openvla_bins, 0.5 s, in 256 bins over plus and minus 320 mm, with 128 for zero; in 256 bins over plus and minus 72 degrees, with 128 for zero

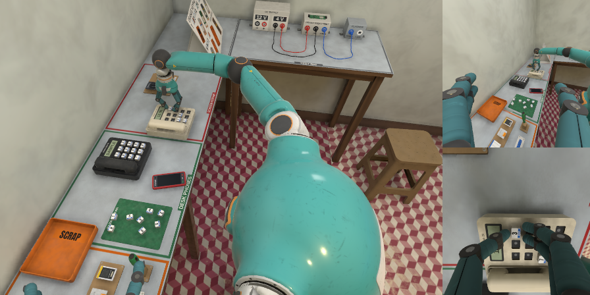R -222 -179 1218, 0 64 77, 99 9 -7, 20, tips 0 -19 145, 12 18 147, -12 18 147. L -201 206 422, -31 -61 72, 95 -13 30, 126, tips 0 75 145, 12 -74 147, -12 -74 147. Base. Camera 879, 0 -64 -77

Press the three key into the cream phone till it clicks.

133 126 124 127 133 123 41 128 128 128 128 128 128 128 128 128 128 128 128 128 128 128 255 128 128 128 128 128 128 128 128 128 128 128 128
